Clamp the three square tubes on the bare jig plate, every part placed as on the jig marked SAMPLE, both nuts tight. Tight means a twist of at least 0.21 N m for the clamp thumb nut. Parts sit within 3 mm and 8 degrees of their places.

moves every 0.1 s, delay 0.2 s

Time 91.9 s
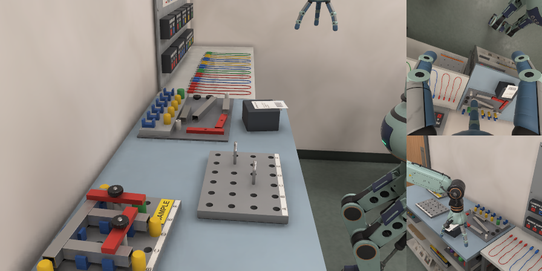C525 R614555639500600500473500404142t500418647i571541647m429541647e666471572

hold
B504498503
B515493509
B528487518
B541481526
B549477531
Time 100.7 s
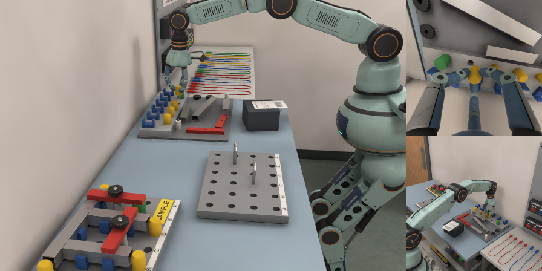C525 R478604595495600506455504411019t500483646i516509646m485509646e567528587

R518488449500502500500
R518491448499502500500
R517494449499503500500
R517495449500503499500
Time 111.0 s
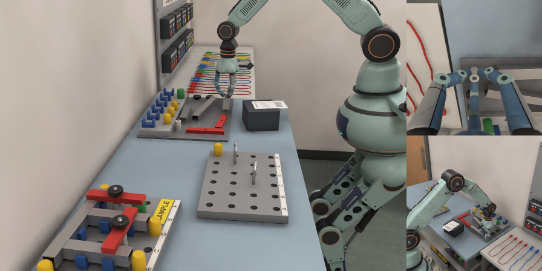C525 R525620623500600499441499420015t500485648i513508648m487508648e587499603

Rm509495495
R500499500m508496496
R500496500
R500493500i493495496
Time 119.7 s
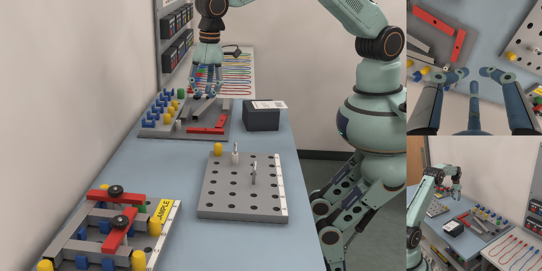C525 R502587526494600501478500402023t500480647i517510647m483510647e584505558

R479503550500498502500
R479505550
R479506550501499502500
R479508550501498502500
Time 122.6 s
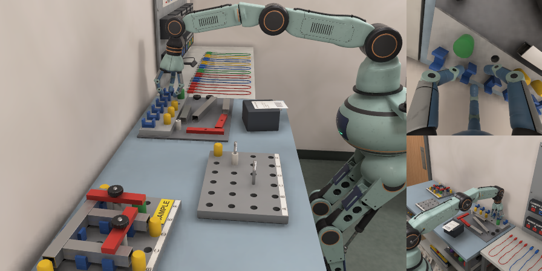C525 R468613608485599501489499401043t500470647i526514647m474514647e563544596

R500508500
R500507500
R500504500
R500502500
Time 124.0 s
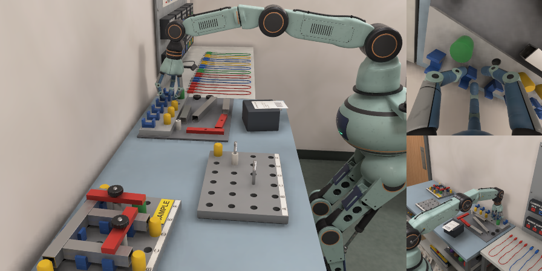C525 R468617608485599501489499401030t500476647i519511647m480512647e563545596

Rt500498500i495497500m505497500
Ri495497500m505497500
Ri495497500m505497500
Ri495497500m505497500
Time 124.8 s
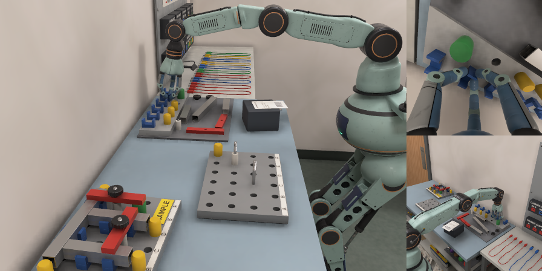C525 R468616608485599501489499401015t500477647i510505648m489506648e563545596

R500496500
R500493500i493496496m508496496
R500489500
R501485498
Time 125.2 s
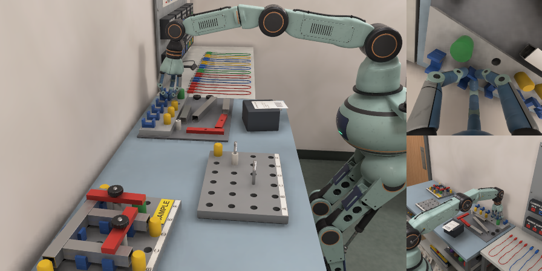C525 R468616608485599501489499401013t500479646i509505646m489505646e563545596

R502480495
R504477488
R508478477501500499500
R513479465
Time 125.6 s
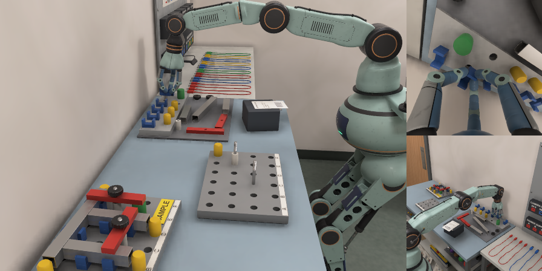C525 R468610607485599501489499401013t500479646i509505646m489505646e563541595

R516481456
R518484451
R519487449
R519490448501500500500
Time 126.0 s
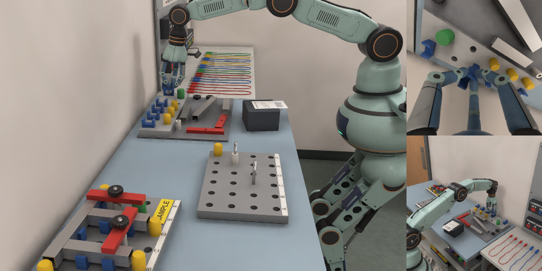C525 R472602596485599502489500401013t500479646i509505646m489505646e568526588

R518492448
R519493448
R519494449
R519496449m509497496
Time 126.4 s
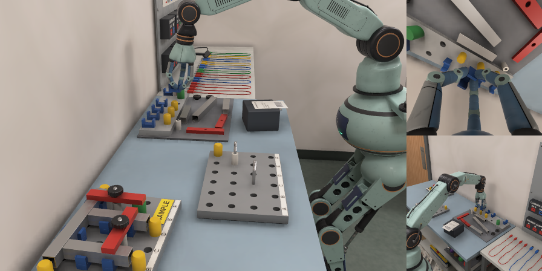C525 R481596571485599503489501401013t500479646i509505646m489505646e574513577

R519497447
R518498448500500499500
R518499447501500499500
R519500447
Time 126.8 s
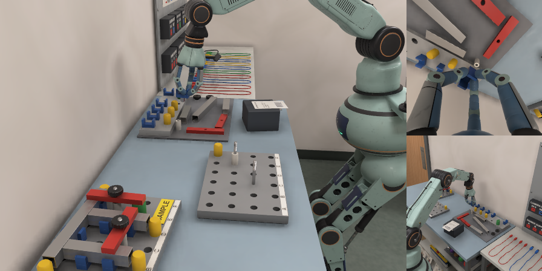C525 R488594551485599503489502401013t500479646i509505647m489506646e579508567

R520501447
R519503448
R518504448
R518505449t500506498i492497496m508497496
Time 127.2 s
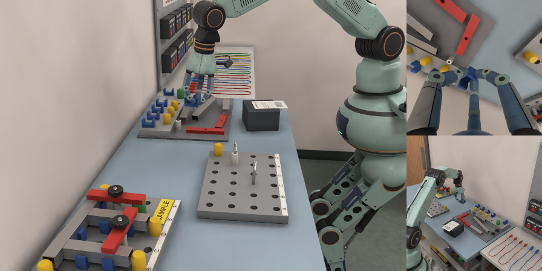C525 R496594528485599504488503401013t500479646i509505647m490506646e582508557

R519507448501499500500
R519510448
R518513449500500500500
R516516454
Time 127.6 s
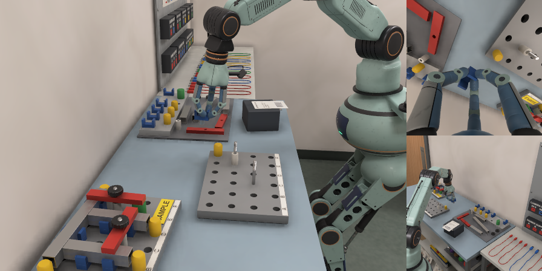C525 R505596502486599505489504401013t500479646i509505647m490506646e585513545

R514519462
R510520472
R507520482
R503516491
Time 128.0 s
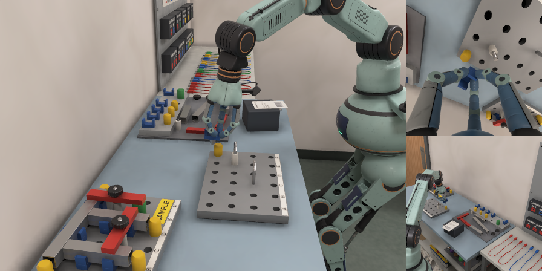C525 R512603483486599506489504401013t500479646i509505647m490506646e586522534

R501511497500500500500
R500506500
R500503501
hold
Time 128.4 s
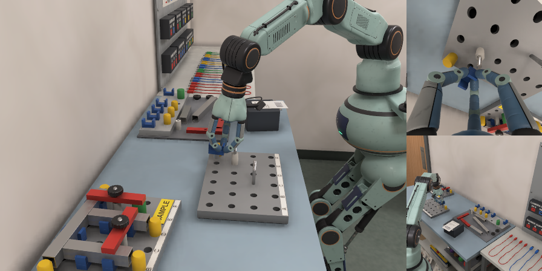C525 R514610477486599506489504401013t500479646i509505647m490506646e586527530

R500500500
hold
hold
R500501501499497499500
R500502502498494499500
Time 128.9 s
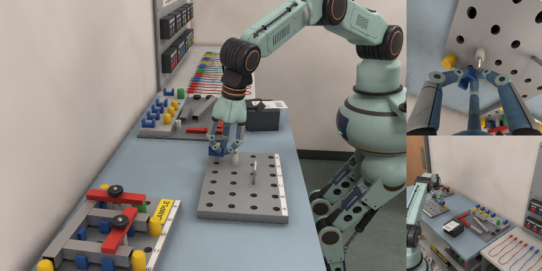C525 R514611478486599506489504401013t500479646i509505647m490506646e586527530

R500503503497492498500
R500503503497492498500
R500504502
R500505501
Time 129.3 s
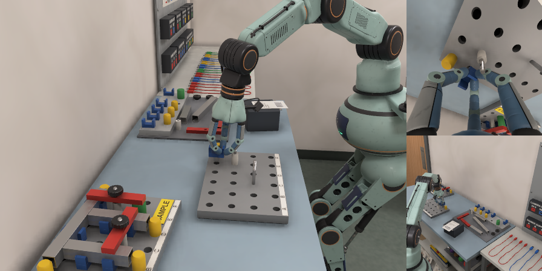C525 R514612478488599501498501400013t500479646i509505647m490506646e585526531

R500506500
R500506500
R500507500
R500508500
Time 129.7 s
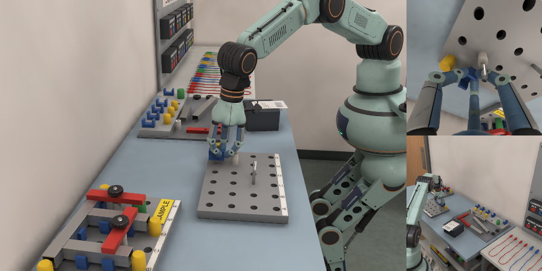C525 R514615479488599500500500400013t500479646i509505647m490506646e585526532

R500506500
R500504500
hold
hold
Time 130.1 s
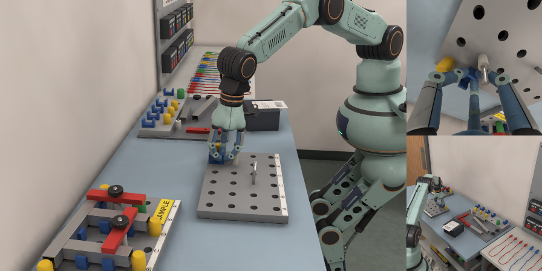C525 R514617479488599500500500400013t500479646i509505647m490506646e584527532

hold
Rt500503499i496499498m504498498
Rt500499500i500499500m501500500
Rt500498500i502501500m498501500
Rt500496500i503502500m497502500
Rt500491500i513508499m488507499
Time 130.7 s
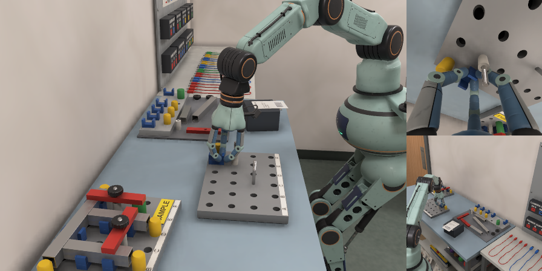C525 R514617479488599500500500400015t500478646i510506647m489507647e584528532

Rt500493500i515509499
Rt500499500i510505500m492505500
Ri504502500
R500498500
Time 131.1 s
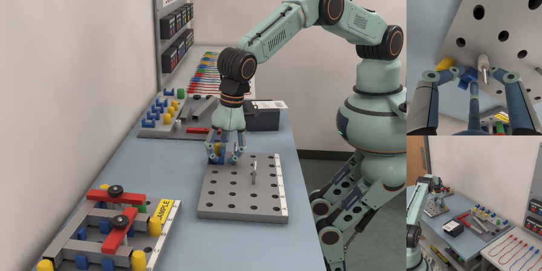C525 R514618479488599500500500400037t500471646i522513646m479512646e584528532

R500495500i499500500
R500489500
R500482500
R499474502
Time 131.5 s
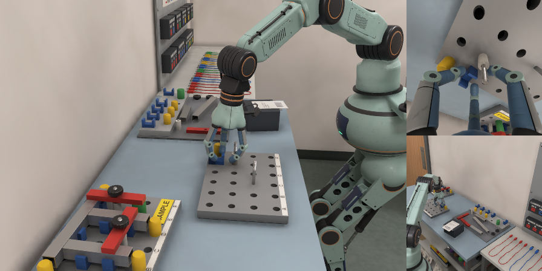C525 R514616479488599500500500400038t500473646i523514646m477514646e584527532

R498466505500501500500
R496463514499505500500
R492463527499509500500
R488469538499512500500
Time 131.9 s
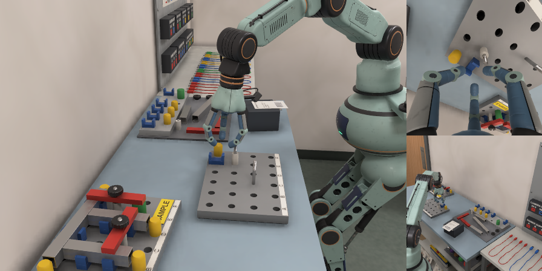C525 R513604480488599500499500400037t500473646i523514646m477514646e586522534

R486476544499514501500
R486483547498515501500
R485487549498516501500
R484490550498516501500
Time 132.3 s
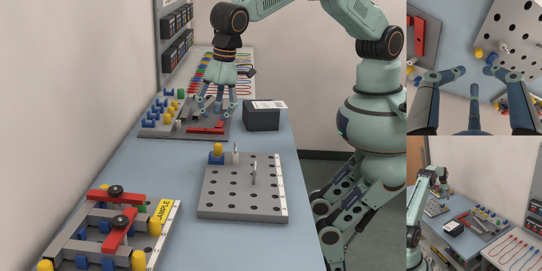C525 R508592497487599500480497402037t500473646i523514646m477514646e587511543

R484493550499516501500
R484495551499516500500
R484496550498517501500
R485498549498516501500
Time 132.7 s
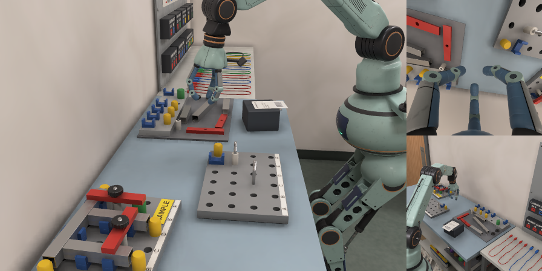C525 R502588519485599500457494410037t500473646i523514646m477514646e586504555

R485499551498516501500
R484500551498516501500
R484502550498516501500
R484503550498516501500
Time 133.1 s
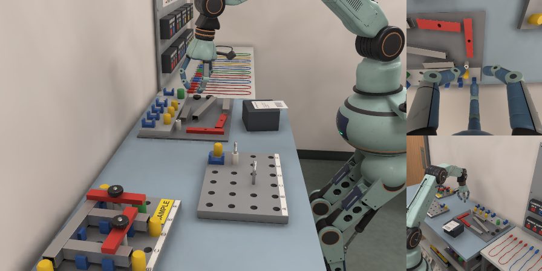C525 R495587541484599500437490423037t500473646i523514646m477514646e585502565

R485504550498517501500
R485504550498517502500
R484505550498516502500
R484506550498516501500
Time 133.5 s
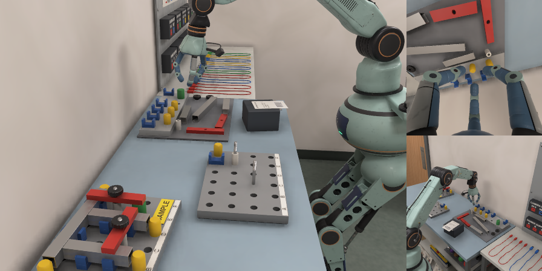C525 R488588563483599501420486442037t500473646i523514646m477514646e582503574

R484508550497516501500
R484509549497516502500
R485510549498515502500
R485511549498516501500
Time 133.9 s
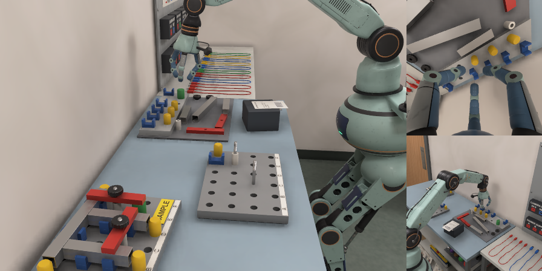C525 R481591585481598501409483463037t500473646i523514646m477514646e578507583

R485513549497516501500
R485515548497515502500
R485517547498515502500
R486519543498514501500
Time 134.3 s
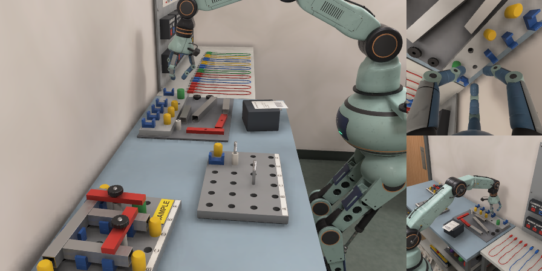C525 R475596606480598501403480487037t500473646i523514646m477514646e573516593

R488521536498511501500
R491521528499509502500
R495519518499506501500
R497515509500503501500
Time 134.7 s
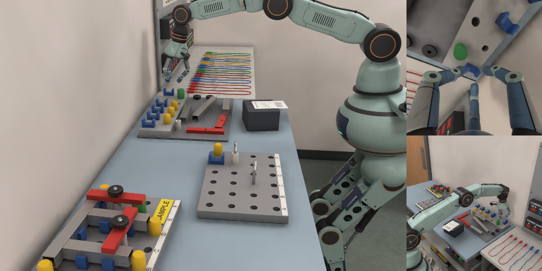C525 R470605624479598502402479506037t500473646i523514646m477514646e567531602

R498511504
R499505501
R500503500500500500500
hold
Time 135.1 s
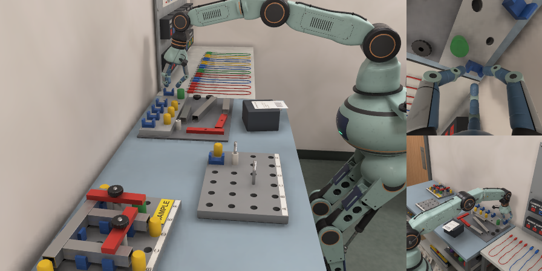C525 R468610627478598502403478510037t500473646i523514646m477514646e566538605

hold
R500500500
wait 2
R500503500500501500500i499499500m501499500
R500506500t500504499i495497498m505496498
R500509500t500500501i500499500m500499500
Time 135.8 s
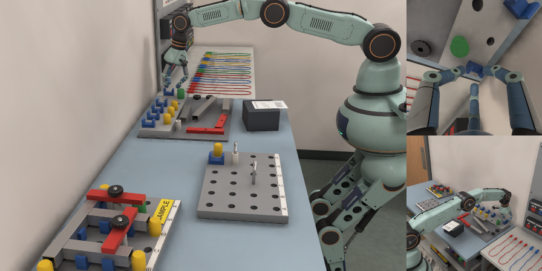C525 R468611627478598502403478510037t500473646i523514646m477514646e566538605

R500510500t500503499i496497499m504498499
R500509500t500502500i500500501m500500501
R500507500i498499500m502499500
R500505500t500501501i501500501m499500501
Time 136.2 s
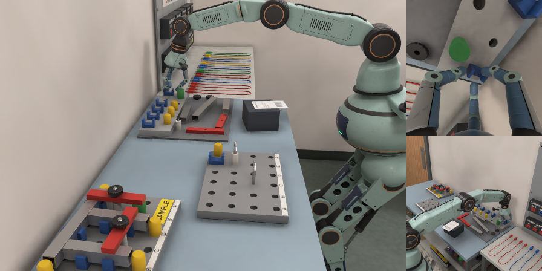C525 R469615627478598503403478511031t500475646i520511645m480511646e566540605

R500503500t500501500i497498499m503498499
Rt500499500i501501500m499501500
Rt500500501i501501501m499501501
R500500500t500500501
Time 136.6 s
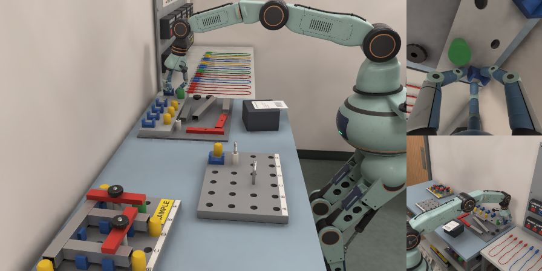C525 R468617627478598503403478511028t500477646i519510646m481510646e565541605

hold
Rt500506500i496497500m505497500
Ri495497500
Rt500506500i495497500m505497500
Rt500506500i495497500m505497500
Rt500506500i495497500m505497500
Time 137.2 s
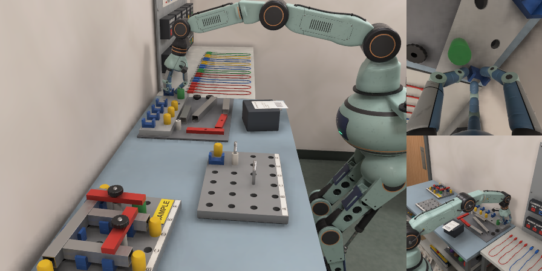C525 R468617627478598503403478511023t500481647i517510647m483510647e565541605

Rt500500499i495497499m505497499
Ri495497500m505497500
Ri499500500m503498500
Rt500508498i497498498m503498498
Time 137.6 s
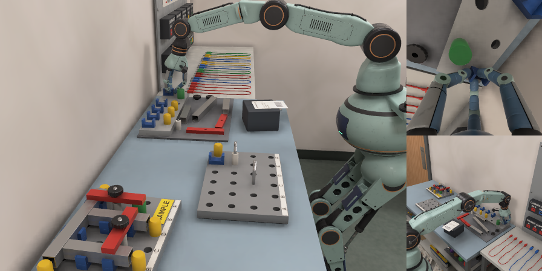C525 R469617627478598503403478511013t500485648i513507647m488507647e565540605

Rt500511497i493496495m507496495
Rt500509497i494497496m505497496
R499498500m505496497
R499495500t500508496i496496497m504496497
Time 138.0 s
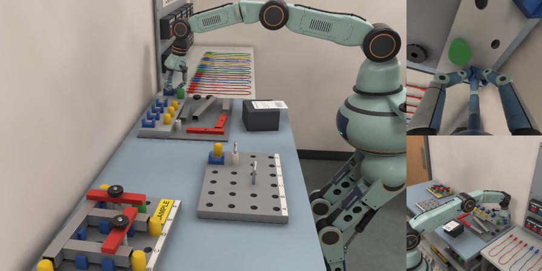C525 R469617627478598503403478511008t500485647i509506646m491506646e565541605

R499491500
R500487500
R501482498
R502479494500499499500
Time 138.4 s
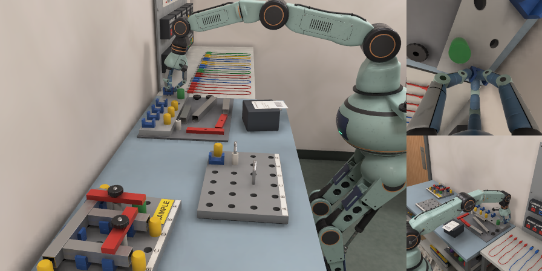C525 R468615627478598503403478511007t500486647i508507645m493507645e565540605

R506476485500496499500
R510474476501493499500
R515474465501490499500
R518477458501488498500
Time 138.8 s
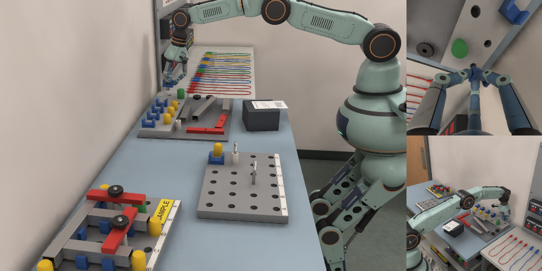C525 R469606624479598502403479508006t500486647i507507645m493506645e567534603

R519479454501487498500
R519482453500486498500
R520485451500486498500
R520487452500487497500
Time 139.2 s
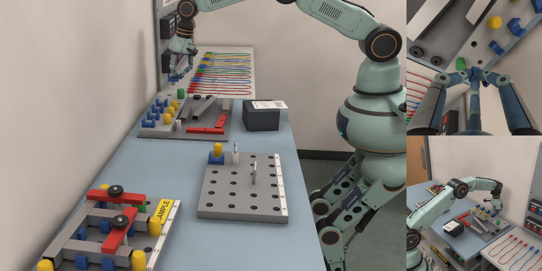C525 R477596607480598501402480492006t500486647i507507645m493506645e573516595

R520488451500486498500
R520490451500486498500
R520491450500486498500
R520492451500486498500
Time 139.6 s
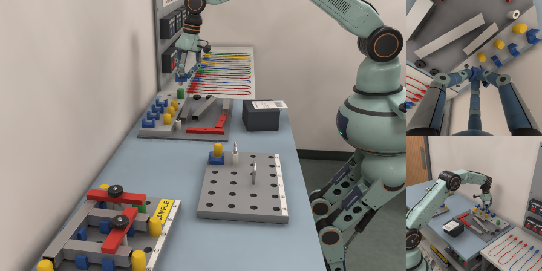C525 R485590586483598497406483471006t500486647i507507645m493506645e580505586

R520493451500486499500
R520493450500485499500
R520494450500485498500
R520496451500486498500
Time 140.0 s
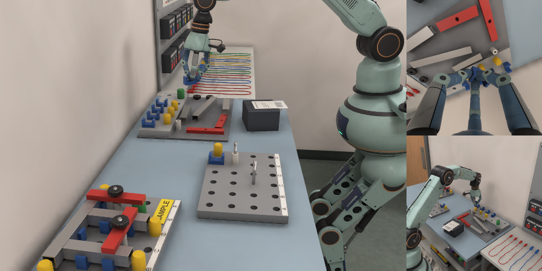C525 R494587564485599495414484452006t500486647i507507645m493506645e585499578

R520497450499486499500
R520498451499486499500
R520498451499486499500
R520500451499486499500
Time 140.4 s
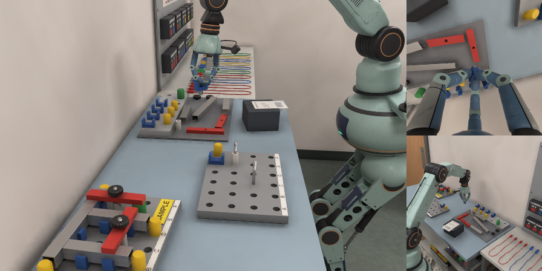C525 R503585542488599492426486434006t500486647i507507645m493506645e589496570

R521501450499486500500
R520502451499486500500
R520503451499486500500
R520505450499486500500
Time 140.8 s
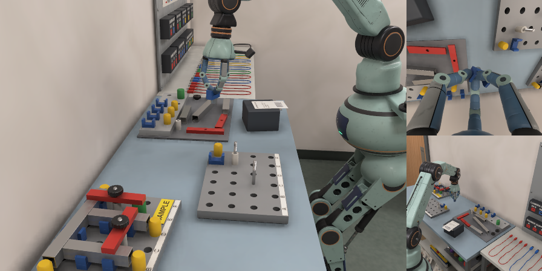C525 R510585524491599490439486422006t500486647i507507645m493506645e592495562

R520507450499486500500
R520509451498486499500
R520512452498486500500
R520515453498486500500
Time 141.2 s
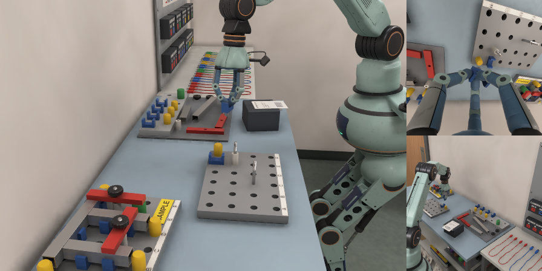C525 R520587499493599487459486410006t500486647i507506645m493506645e593498552

R519520455499487500500
R516525459499488500500
R513530467498491501500
R509531478498494501500
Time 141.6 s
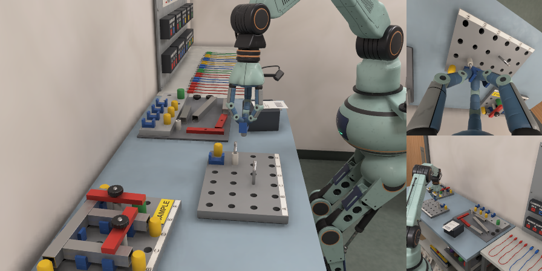C525 R529593478497599485479484404006t500486647i507506645m493506645e593505542

R505527489499496500500
R502521496
R500514500
R500509501
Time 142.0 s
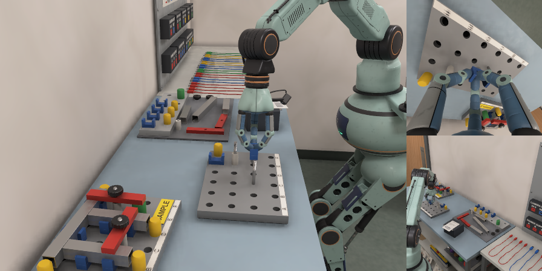C525 R533605468498599483489483402006t500486647i507506645m493506645e592512534

R500505500
R500502500
hold
hold
